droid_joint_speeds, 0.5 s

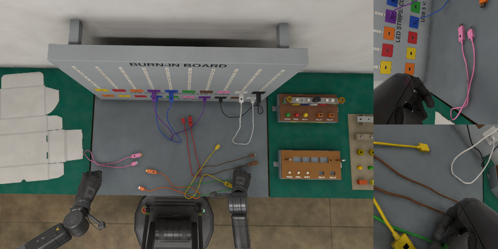R joints -16 15 -1 120 -4 -74 13, 319 -306 -2, -11 -19 -97, 99 -14 -9, 0, tips 17 38 106, 19 54 107, 6 43 74, -10 41 66, -21 39 60. L joints -14 77 -29 138 -4 -55 33, 318 333 110, 33 47 -82, -82 58 0, 17, tips 17 -25 106, 17 -69 108, 6 -43 74, -10 -40 66, -22 -39 60. Torso joints 382. Base. Camera 402 -62 1275, 13 -1 -99, 1 -100 1

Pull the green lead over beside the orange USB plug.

[-0.02, 0.00, 0.02, 0.07, -0.01, 0.02, 0.01, 0.99, 0.002, 0.011, 0.000, 0.003, -0.011, -0.003, 0.000, 0.000, 0.000, 0.000, 0.000, 0.000, 0.000, 0.000, 0.000, 0.00, 0.00, 0.00, 0.00, 0.00, 0.00, 0.00, 0.82, 0.000, 0.000, 0.000, 0.000, 0.000, 0.000, 0.000, 0.000, 0.000, 0.000, 0.000, 0.000, 0.000, 0.000, 0.000, 0.000, 0.000, 0.000, 0.000]
